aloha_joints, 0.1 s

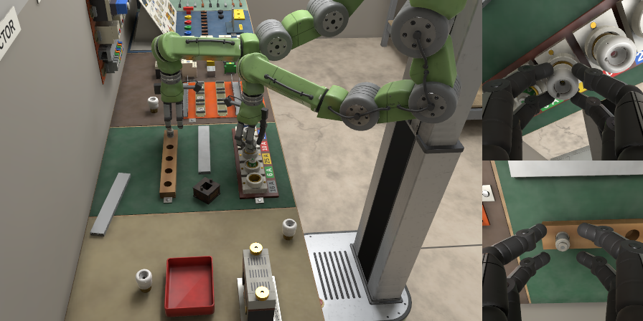R joints -7 37 19 42 41 -119 -42, 644 -125 85, 0 0 -100, 0 100 0, 32, tips 19 -24 146, 18 24 146, -18 24 146, -18 -24 146. L joints -32 -24 74 51 135 127 -136, 412 -10 76, 0 0 -100, -56 -83 0, 19, tips 19 17 146, 18 -18 146, -18 -17 146, -18 17 146. Torso joints 812. Base. Camera 549 1083 927, -8 -76 -64, -100 8 2
[-0.565, -0.419, 1.297, 0.888, 2.356, 2.208, -2.377, 0.15, 0.019, 0.017, 0.146, 0.018, -0.018, 0.146, -0.018, -0.017, 0.146, -0.018, 0.017, 0.146, -0.128, 0.639, 0.326, 0.727, 0.711, -2.085, -0.731, 0.26, 0.019, -0.024, 0.146, 0.018, 0.024, 0.146, -0.018, 0.024, 0.146, -0.018, -0.024, 0.146, 0.812, 0.000, 0.000, 0.000]

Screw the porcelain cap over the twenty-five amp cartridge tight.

[-0.564, -0.395, 1.245, 0.939, 2.332, 2.250, -2.038, 0.20, 0.019, 0.021, 0.146, 0.018, -0.022, 0.146, -0.018, -0.021, 0.146, -0.018, 0.021, 0.146, -0.128, 0.640, 0.325, 0.726, 0.711, -2.085, -0.732, 0.26, 0.019, -0.024, 0.147, 0.018, 0.024, 0.146, -0.018, 0.024, 0.147, -0.018, -0.024, 0.146, 0.812, 0.000, 0.000, 0.000]
